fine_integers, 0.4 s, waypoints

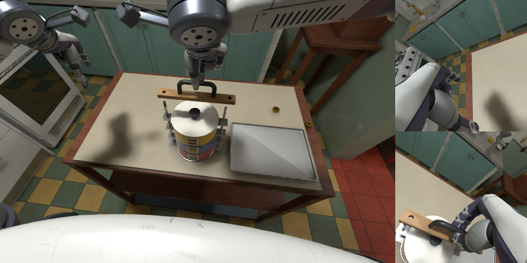R 455 53 325, -1 4 -100, 100 -9 -1, 7, tips 15 34 125, 25 55 126, 7 58 125, -10 43 56, -22 42 51. L 500 389 285, 0 0 -100, -92 -40 0, 59, tips 15 4 124, 15 -97 126, 6 -44 74, -10 -40 66, -22 -39 60. Base. Head 7 56. Camera 120 10 602, 56 7 -83, 13 -99 0
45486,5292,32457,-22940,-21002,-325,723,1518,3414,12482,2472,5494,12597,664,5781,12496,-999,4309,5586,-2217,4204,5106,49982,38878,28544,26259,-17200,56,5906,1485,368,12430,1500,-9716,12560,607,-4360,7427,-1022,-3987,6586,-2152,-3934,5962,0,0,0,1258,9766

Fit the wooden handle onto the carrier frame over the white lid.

44896,5928,31358,-22893,-20979,-304,0,1870,4742,12074,2218,4553,12232,625,5382,12305,-1009,4326,5575,-2181,4212,5111,50035,38765,28567,26256,-17202,55,5930,1491,370,12428,1505,-9720,12558,608,-4361,7437,-1028,-3981,6572,-2081,-3950,5909,-5,-74,-4,1286,9758
